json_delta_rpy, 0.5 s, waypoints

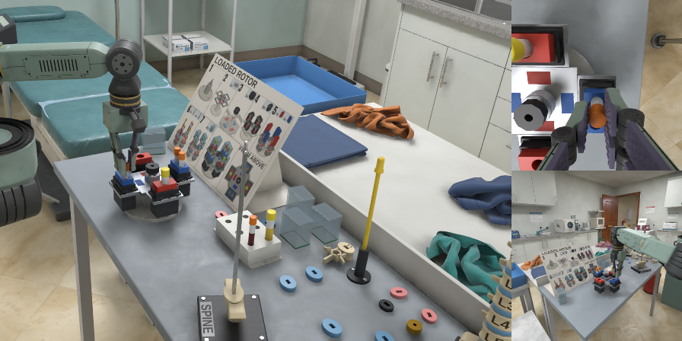R 513 232 139, -1 1 -100, -100 -7 1, 14. Base. Camera 165 -917 788, 45 75 -48, 88 -47 8

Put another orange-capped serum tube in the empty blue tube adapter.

{"arm": {"position": {"x": -0.4, "y": -0.4, "z": -2.2}, "grip": 0.22}, "base": {"forward": -0.1, "left": -0.1, "turn_left": 0.0}}
